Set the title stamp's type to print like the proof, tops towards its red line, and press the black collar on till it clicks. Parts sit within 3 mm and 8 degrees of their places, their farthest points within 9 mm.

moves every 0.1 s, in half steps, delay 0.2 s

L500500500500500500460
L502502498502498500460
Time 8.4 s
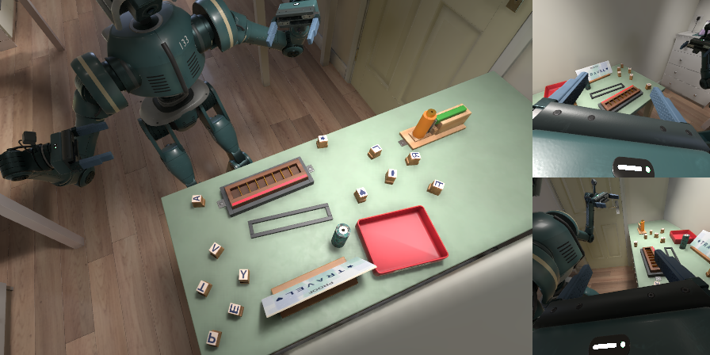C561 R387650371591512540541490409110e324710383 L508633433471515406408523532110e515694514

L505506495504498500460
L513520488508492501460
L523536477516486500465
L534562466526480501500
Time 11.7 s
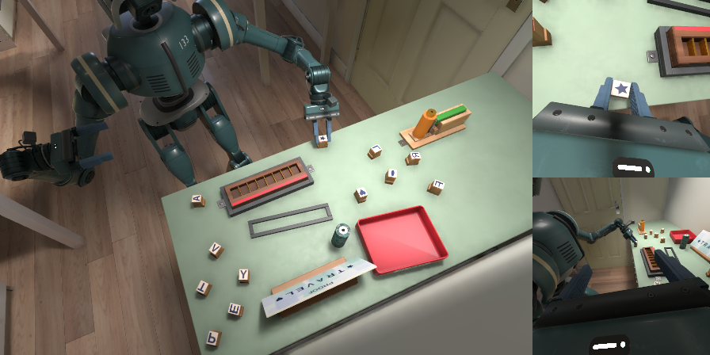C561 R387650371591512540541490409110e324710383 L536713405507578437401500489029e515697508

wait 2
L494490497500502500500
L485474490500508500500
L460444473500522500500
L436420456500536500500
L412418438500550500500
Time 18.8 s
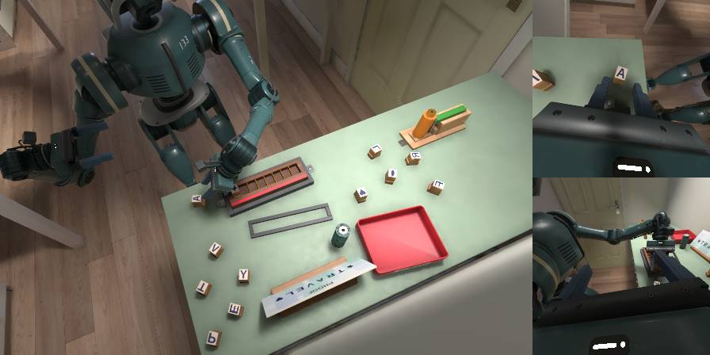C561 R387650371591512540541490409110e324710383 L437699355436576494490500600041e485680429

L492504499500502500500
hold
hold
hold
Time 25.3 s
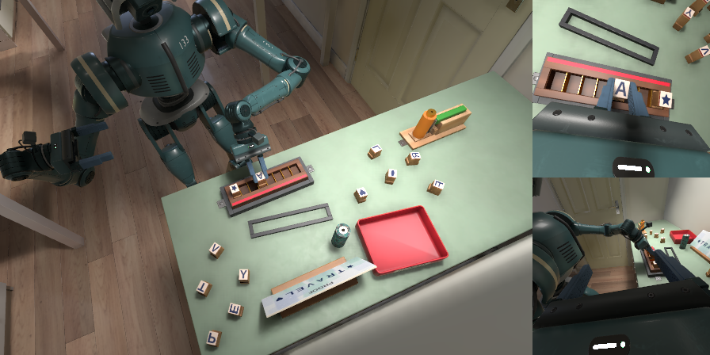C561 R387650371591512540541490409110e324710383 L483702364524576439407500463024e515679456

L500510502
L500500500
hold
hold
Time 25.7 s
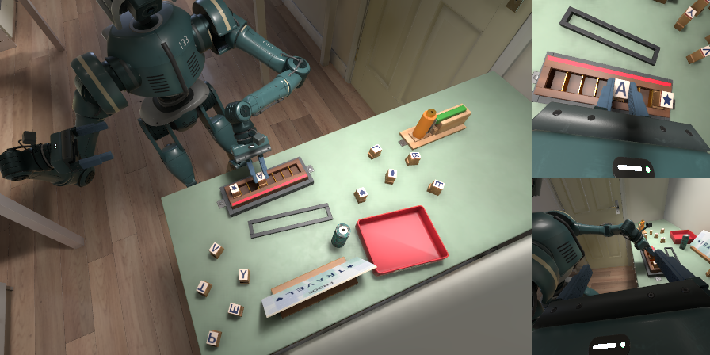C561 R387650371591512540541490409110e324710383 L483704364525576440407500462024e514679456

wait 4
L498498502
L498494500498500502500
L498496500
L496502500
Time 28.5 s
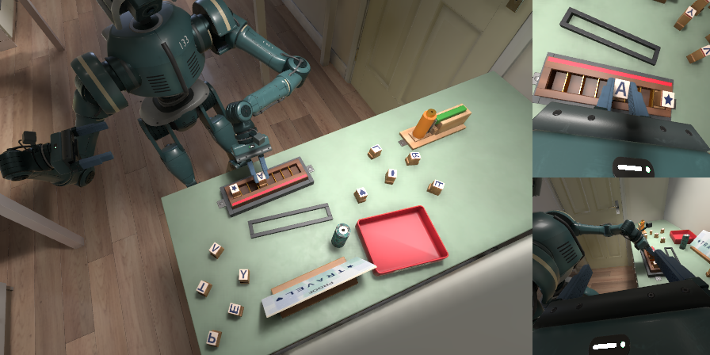C561 R387650371591512540541490409110e324710383 L484704364524576439407500463024e515680456

L500510500
L500512500
L500510500
L500506500
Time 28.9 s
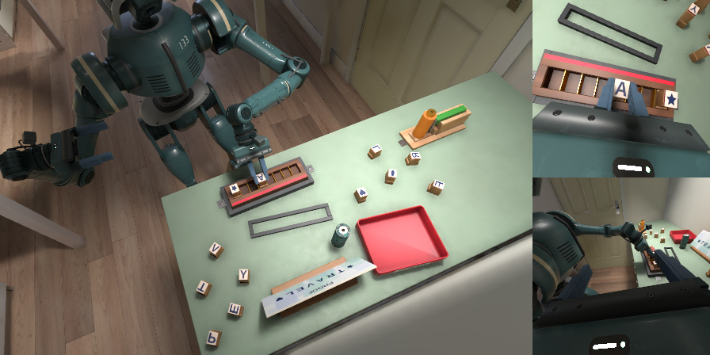C561 R387650371591512540541490409110e324710383 L484706364525575439407500463024e514681457

L500500500
hold
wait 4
R503502494500502502460 L500500500500500500517
R510504485499504504460 L500498500
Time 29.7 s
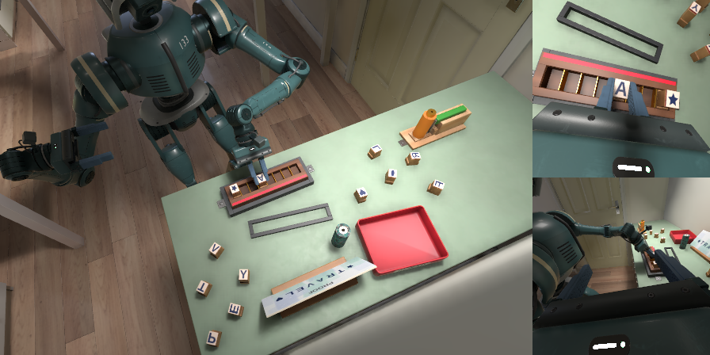C561 R387650371591512540541490409110e324710383 L484707364525575439407500463024e514681457

R528512462497512508460 L500490500
R545520438496520515460 L502474500
R560534416497526521465 L504444503
R568546401497530523500 L513418508
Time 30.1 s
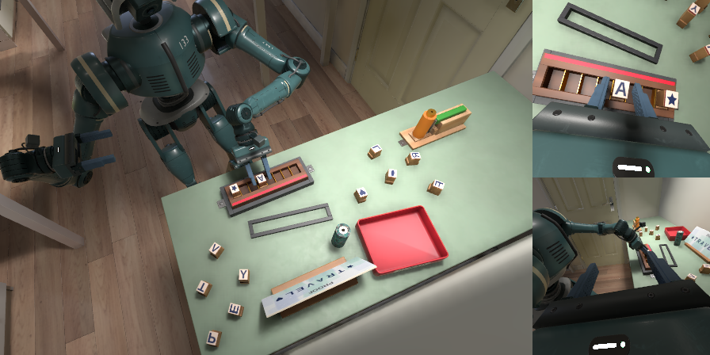C561 R391652366593516534536490407081e324708382 L484705364525576439407500463041e514681457

R574560394497532525500 L529418523
R574570394497534527500 L545436535
R574582394499534528500 L554464542
R574588394501534528500 L553486540
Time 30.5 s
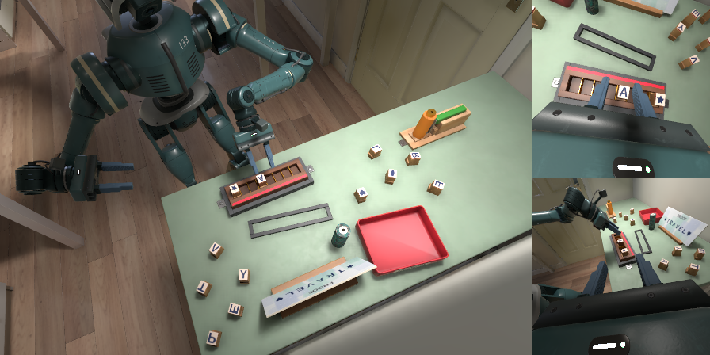C561 R405662345593532515518493402051e322702376 L488690367525575439407500463041e517674457

R573592392501534526500e538484461 L538498528
R571590392503534526500e558494461 L522500513
R572584394505532526500 L507502505
R572576396507532525500
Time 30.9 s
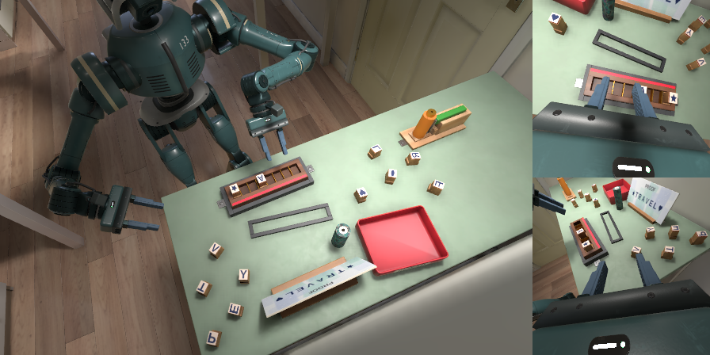C561 R420680323586550494495496400051e325696368 L497687375524575439407500463041e522672467

R572564396507534525500
R570552399507532525500
R562536412507528521500
R552524429508524517500
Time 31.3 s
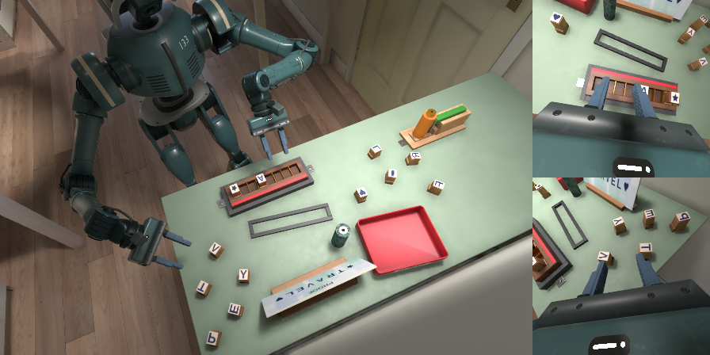C561 R434695301573565479473499404051e343694359 L498687375524576439407500463041e522672468

R533514454505516511500
R517506476503508506500
R507502489500504502500
hold
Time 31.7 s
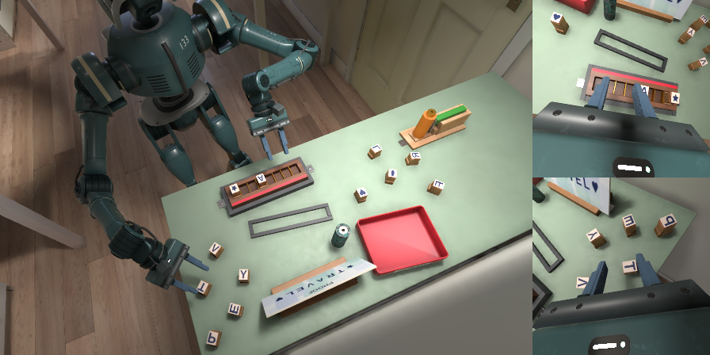C561 R443700288562574473461500408051e361687354 L498687375524576439407500463041e522672468

hold
hold
hold
R498502498500502500494
R497504494
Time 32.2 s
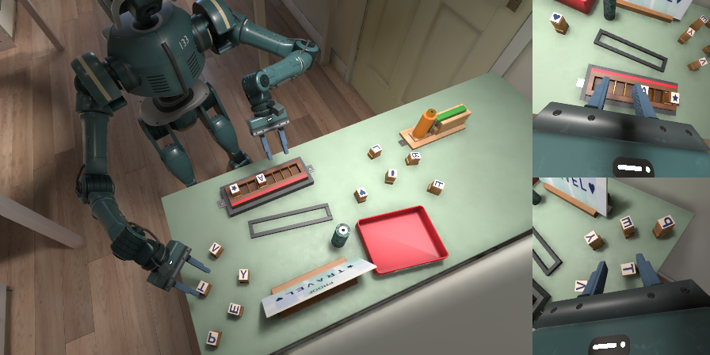C561 R444700287561574473459500409051e362686353 L498687375524576439407500463041e522672468

R497514490
R497526490
R497536494e501516508
R498538498e501520510
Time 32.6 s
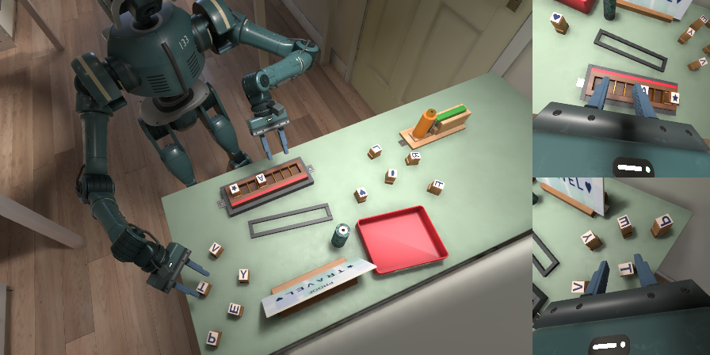C561 R443702286561574472459500409045e362686353 L498687375524576439407500463041e522672468

R500534500500502500500
R500524498500502500478
R500514500
R500506500
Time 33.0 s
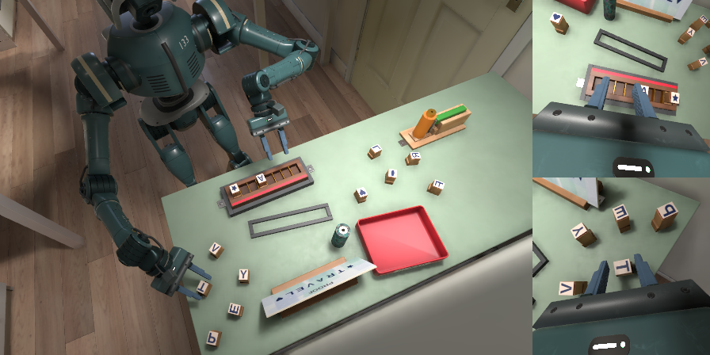C561 R443709285561574472458500409043e363690355 L498687375524576439407500463041e522672468

hold
hold
R501496508 L504492500500504500500
R501484522 L506484499500508500500
R503452558 L514476500502520500500
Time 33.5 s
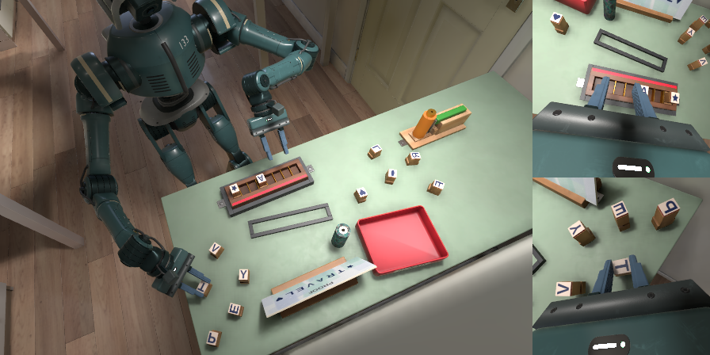C561 R443710285561574472458500409028e363690355 L498687375524576439407500463041e522672468

R506418594 L522476501502532500500
R507380634500500498500 L526482501502538502500
R504356661 L526492501502536502500
R501354673e516474486 L518498500500526500500
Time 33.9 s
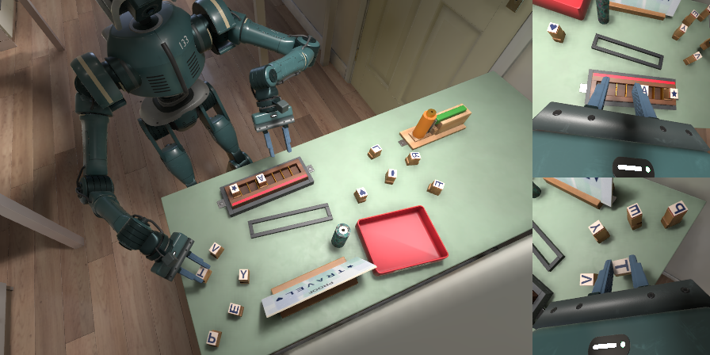C561 R444701296561574471458500409028e358691356 L500683375516576437403500476041e524670471

R504366675502496500500e540464481 L510500501500514500500
R511400670502486500500e533444476 L504502500500506500500
R520434661500478500500e527436476
R533468649500468502500e536456485
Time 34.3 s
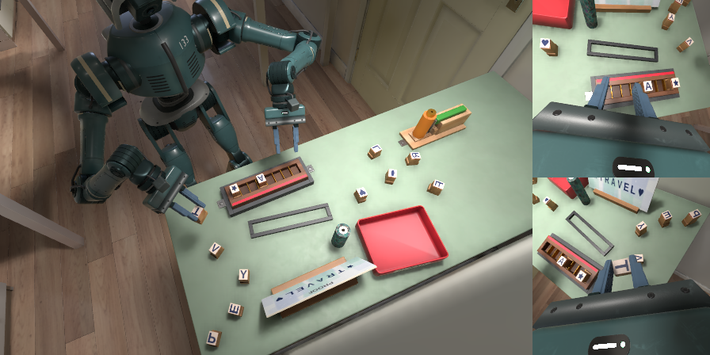C561 R445673331562573472459500409028e359686353 L504682375503577436400500495041e525669476

R543490636502462500500e537468491
R551512604502458500500e532488498
R553526568502458500500e531510506
R551548524500456502500
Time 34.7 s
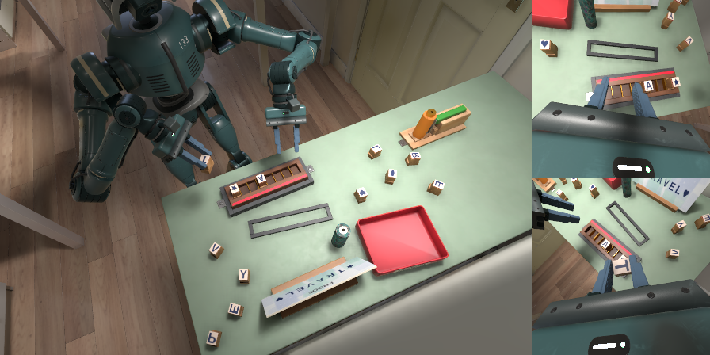C561 R451664362566574484478499403028e366676350 L505682375503577436400500496041e525669476

R549568490500458500500 L500500500
R546584468500458500500
R542586463500460500500
R534576468500464500500
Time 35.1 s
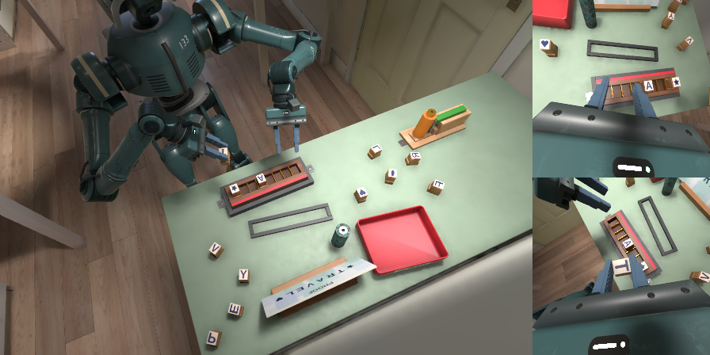C561 R461674369567574505508500400028e369681352 L504682375503577436400500496041e525669476

R525560475500470500500
R514536484500480500500
R507518493500490500500
hold
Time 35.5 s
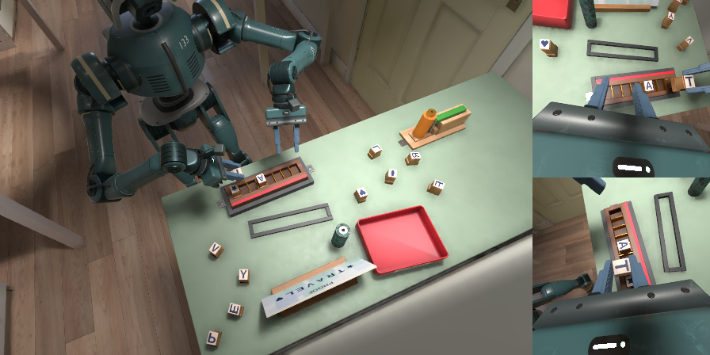C561 R469689362563574523533500406028e370687354 L504682375503577436400500496041e525669476

hold
hold
hold
hold
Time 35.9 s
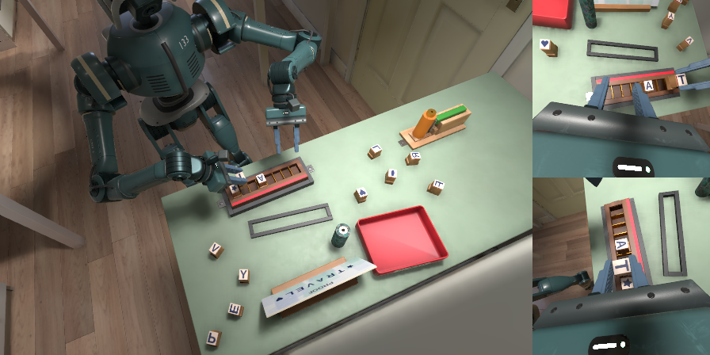C561 R470692361562574526537500407028e371687355 L504682375503577436400500496041e525669476

R500502500
R502506500498502500500
R502510500498504500500
R500512500
R500512500
R500512500
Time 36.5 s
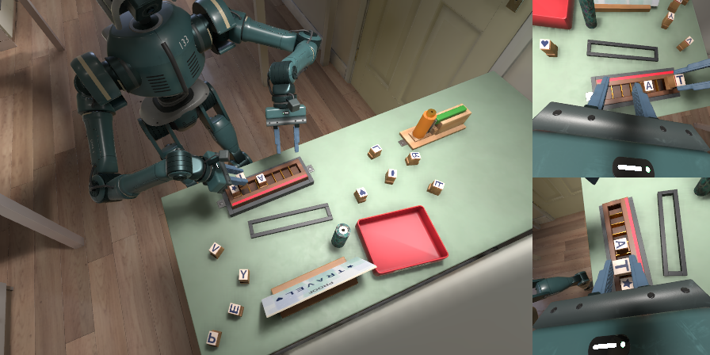C561 R470693361563574524536500407028e371688355 L504682375503577436400500496041e525669476

R500512500
R500512500
R500510500
R500510500
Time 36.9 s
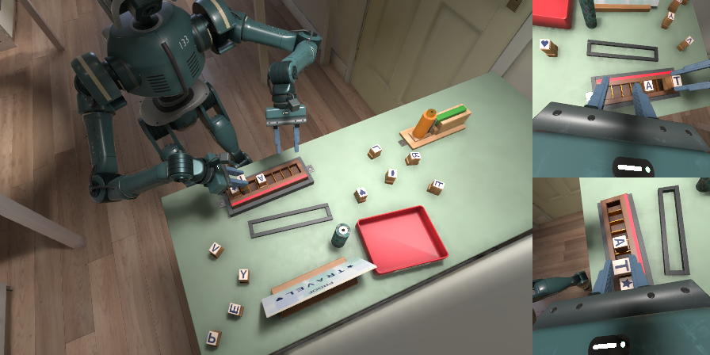C561 R470696361563574524536500407028e370689355 L504682375503577436400500496041e525669476

R500510500
R500512500
R500512500
R500512500
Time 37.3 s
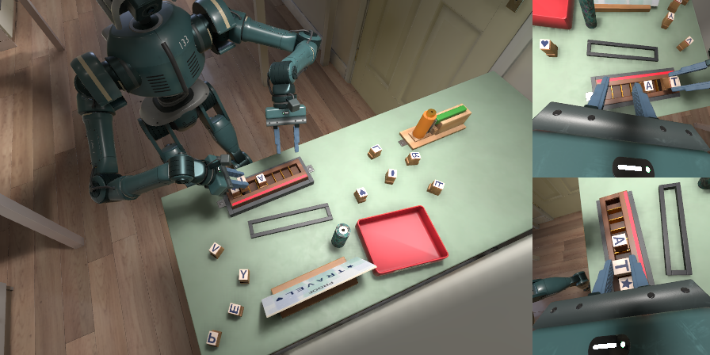C561 R470698361563574524536500407028e369690356 L504682375503577436400500496041e525669476

R500512500
R500512500
R500510500
R500510500
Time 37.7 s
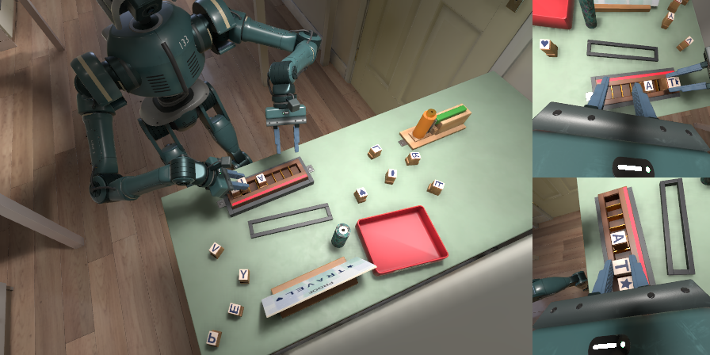C561 R470700361563574524536500407028e369691356 L504682375503577436400500496041e525669476

R498514502
R500494500
R500488500
hold
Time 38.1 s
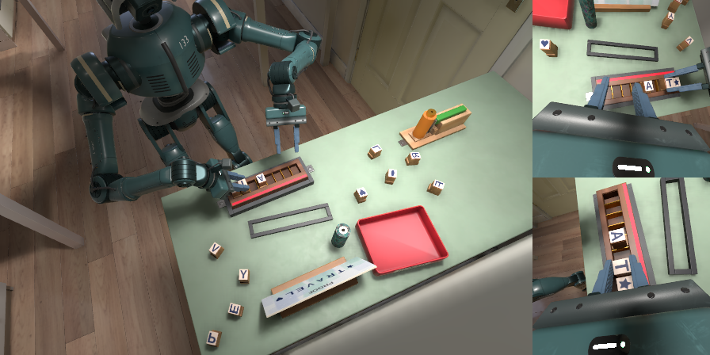C561 R470702361563574523536499407028e368692357 L504682375503577436400500496041e525669476

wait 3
R500498500
R498496500
R498496502502500498500
R498500502
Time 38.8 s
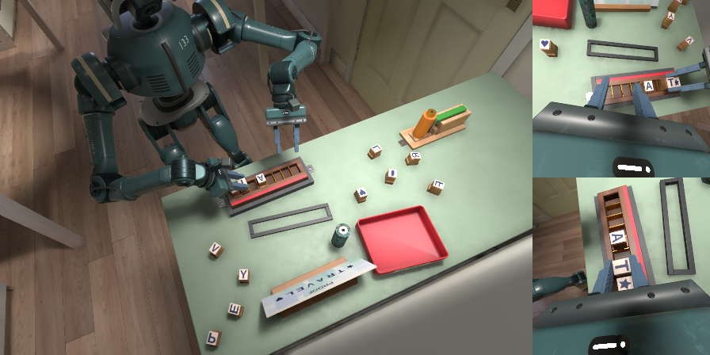C561 R470701361563574524536500407028e369691356 L504682375503577436400500496041e525669476

R498506500
R498508500500502500500
R500500500500500500500
hold
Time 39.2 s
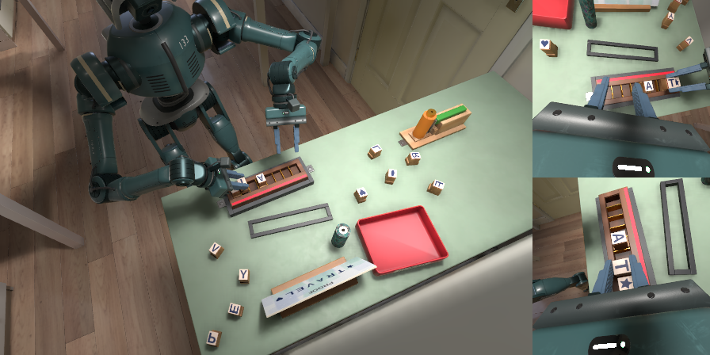C561 R470700361564573524536500407028e368691356 L504682375503577436400500496041e525669476

R500500500
hold
hold
hold
hold
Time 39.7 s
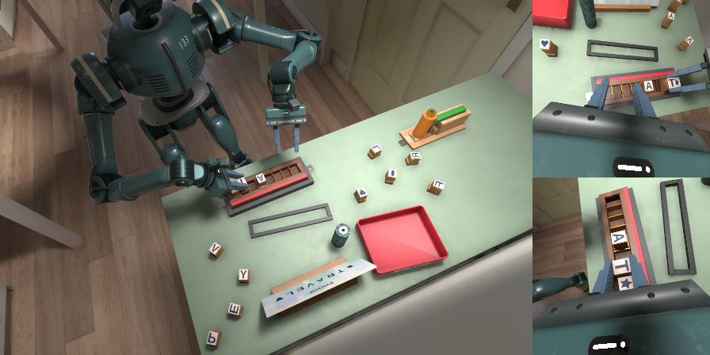C561 R470700361564573524536500407028e368691356 L504682375503577436400500496041e525669476

R500498500500502502500
R500494500
R502496500498500502500
R504502500
R502508500
R500510500
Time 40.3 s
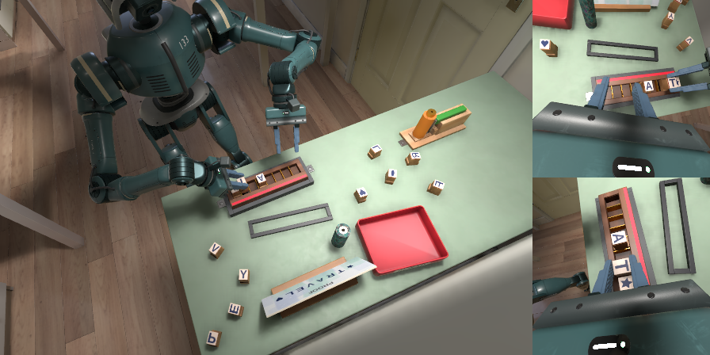C561 R470700361563574524535500406028e368691356 L504682375503577436400500496041e525669476

R500510500
R500512502
R500496500
hold
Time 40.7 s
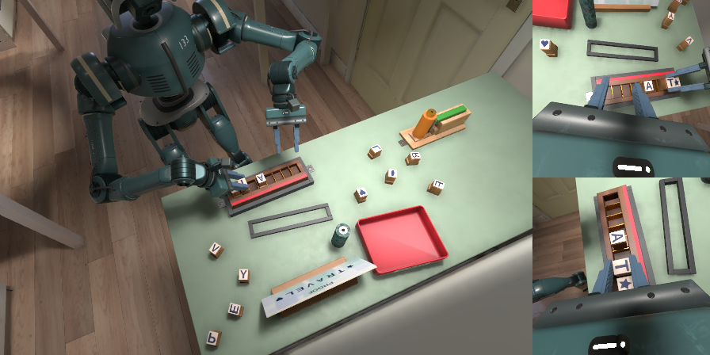C561 R470701361563574523535500406028e368691356 L504682375503577436400500496041e525669476

hold
hold
hold
hold
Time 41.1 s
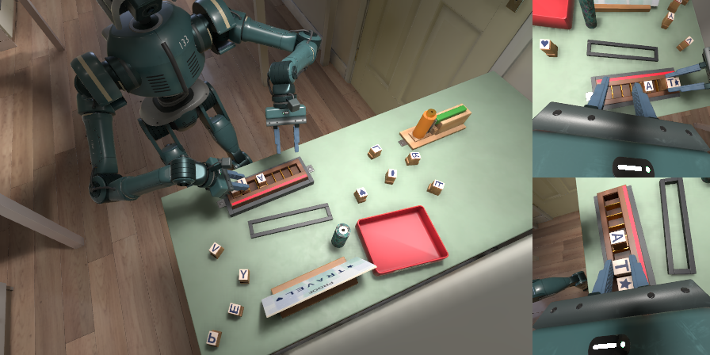C561 R470701361563574524535500406028e368691356 L504682375503577436400500496041e525669476

R500498502
R500496502
R498494500
R496498499
R496504499500500498500
R498508500
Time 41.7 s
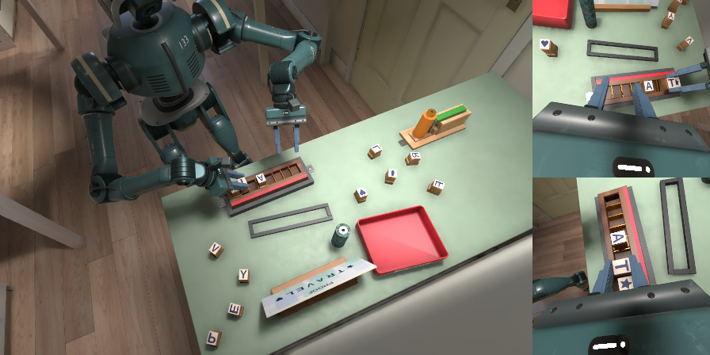C561 R470700361563574524535500406028e368691356 L504682375503577436400500496041e525669476

R500510500
R500512502
R500498502
hold
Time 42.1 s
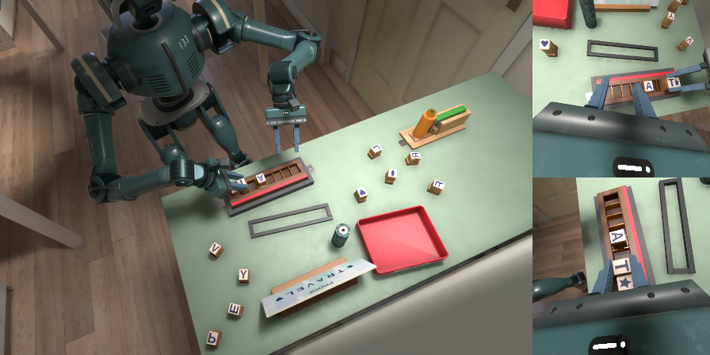C561 R470701361564574523535499406028e367691356 L504682375503577436400500496041e525669476

hold
R498500500
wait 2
R500500500
R500496502
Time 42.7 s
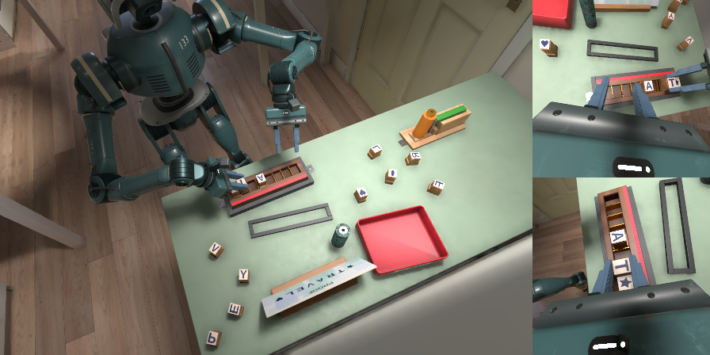C561 R469700361563574523535499406028e367691356 L504682375503577436400500496041e525669476

R502494502502498502500
R504498501
R506504501
R504508501
R502508500
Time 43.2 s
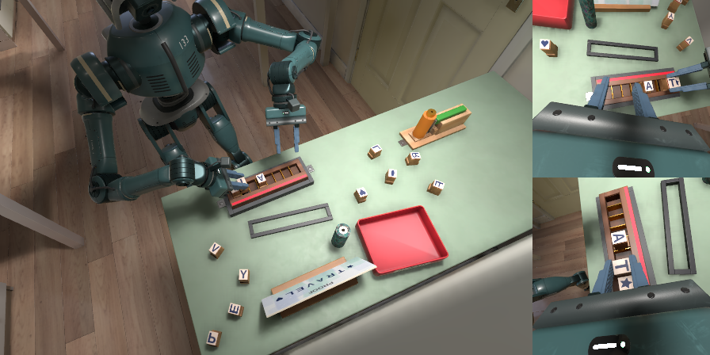C561 R470700361562574525536501407028e368691356 L504682375503577436400500496041e525669476

R500500500
hold
hold
hold
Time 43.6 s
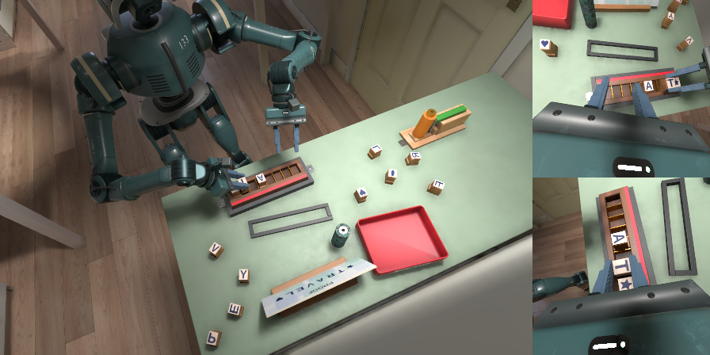C561 R470700362562574525536501407028e369691356 L504682375503577436400500496041e525669476

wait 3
R500496498
R500494498
R498498496
R498504498498502498500
R498508498
R500510500500500500500
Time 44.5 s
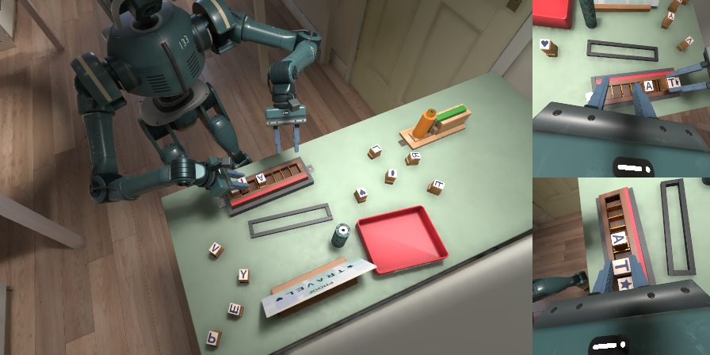C561 R470700361562574525536501407028e369691356 L504682375503577436400500496041e525669476

R500510500
R500512500
R500512500
R500510500
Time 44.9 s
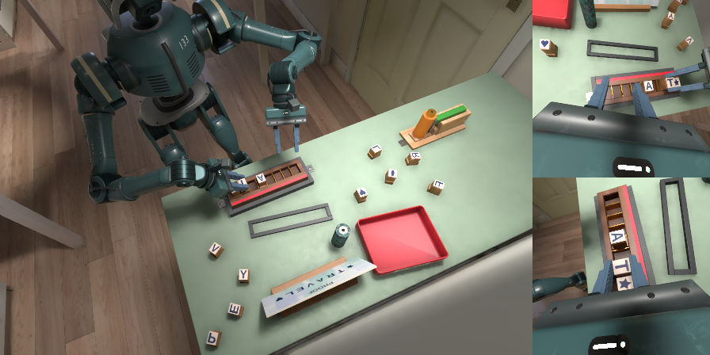C561 R470701361563574524536500407028e368691356 L504682375503577436400500496041e525669476

R500510500
R500508500
R500506500
hold
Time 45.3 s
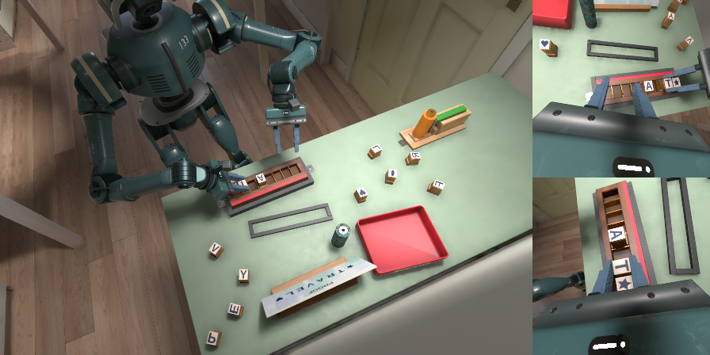C561 R470704361563574524536500407028e367692357 L504682375503577436400500496041e525669476

hold
R500500500500500500517
R500498500
R500490500
R500478500
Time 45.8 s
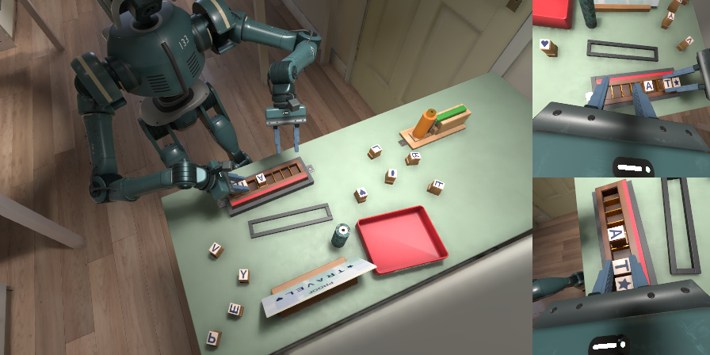C561 R470704361563574524536500407029e367693357 L504682375503577436400500496041e525669476

R500458500
R500442500
R500438500
R500448500
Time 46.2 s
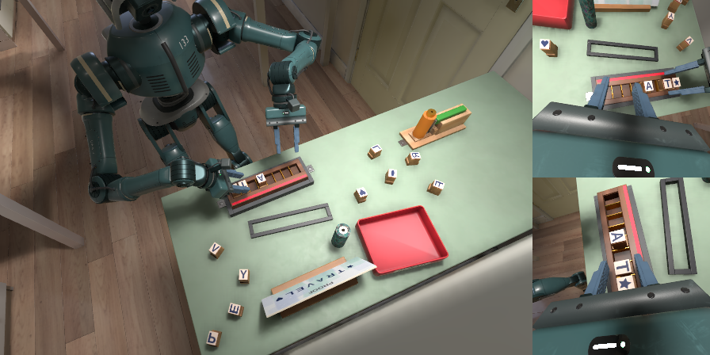C561 R470700361563574524536500407045e368691356 L504682375503577436400500496041e525669476

R500470500
R500488500
hold
hold
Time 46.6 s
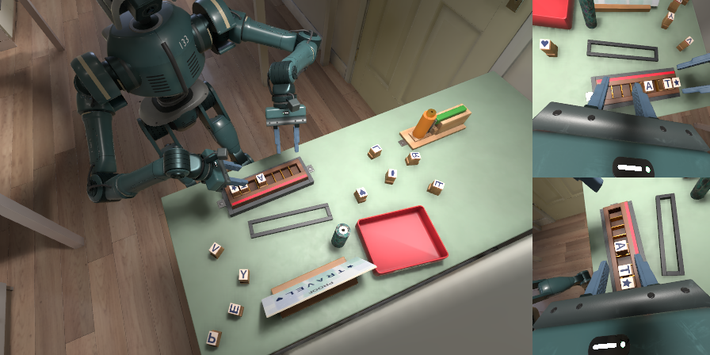C561 R470689361563574524536500407045e371686354 L504682375503577436400500496041e525669476

hold
B503499495
B510497482
B520493464
B529489448
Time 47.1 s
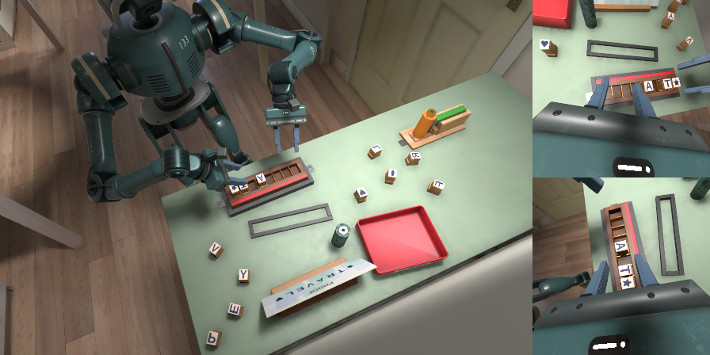C561 R470689361563574524535500406045e370686353 L504682374502577436400500496041e526669475

B534486439
B534486438
B531488444
B523491457
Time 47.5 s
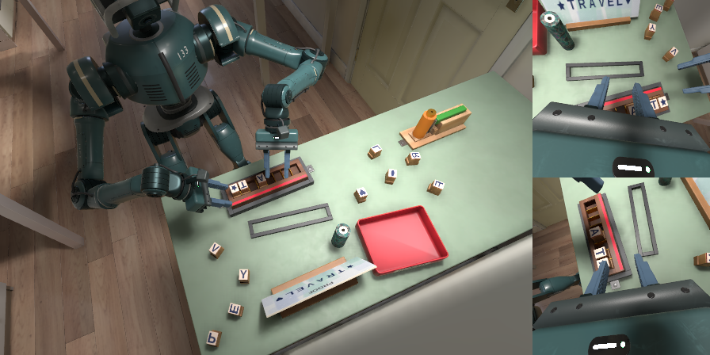C561 R458689341566574515522500403045e358686347 L494682350494577436400500510041e528669447

B513495476
hold
hold
hold
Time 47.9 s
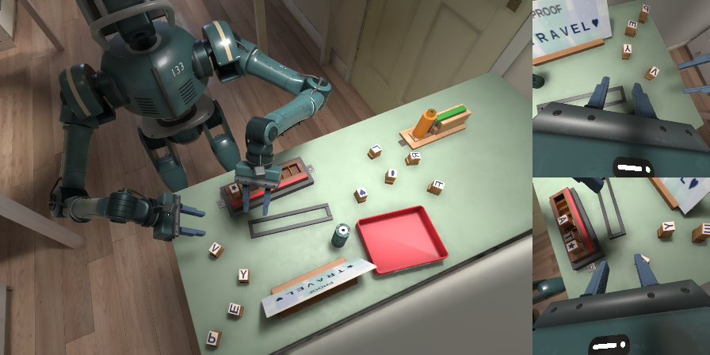C561 R443689323567574507510500400045e346686343 L480682327486577438403500522041e527669420

hold
hold
hold
hold
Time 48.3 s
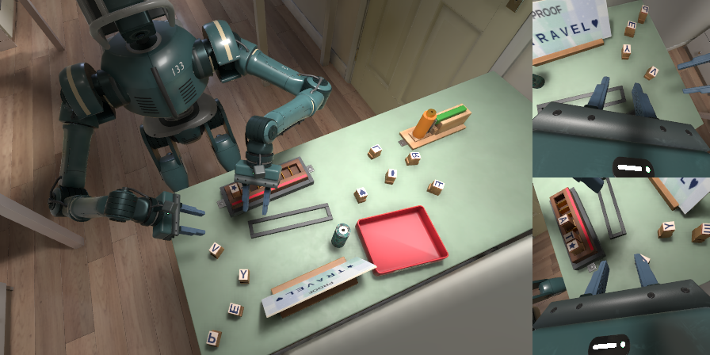C561 R444689324567574507510500400045e346686343 L481682328486577437402500522041e527669421

R492496499 L496502497500496500504
R480492500 L489506493502486500500
R450490500 L472518483504468500500
R419490500 L454530473506446499500
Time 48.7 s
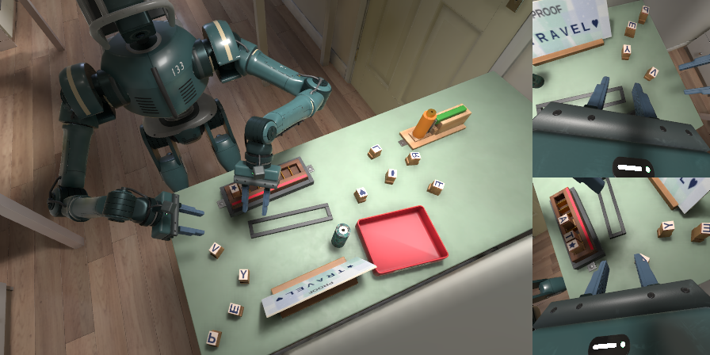C561 R443689324567574507510500400045e345685343 L480682328487577437402500520045e527670420

R387494500 L437544461508426501500
R373498502 L426554459508414503500
R379502501 L420562459511410505500e374494391
R401502500 L419560462509410505500e367466402
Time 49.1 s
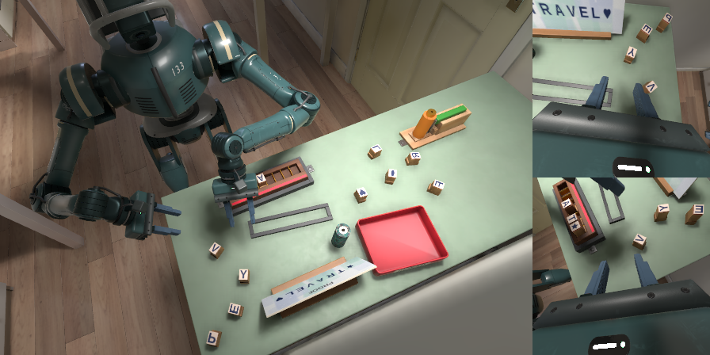C561 R424687324567574506510499400045e332685346 L470690322513580442402499478045e517670406

R436500502 L427550467507418505500e376448423
R466500502 L440538473505432505500e388452445
R488500501 L462522485502456504500e422474469
L481510492500478502500e458494487
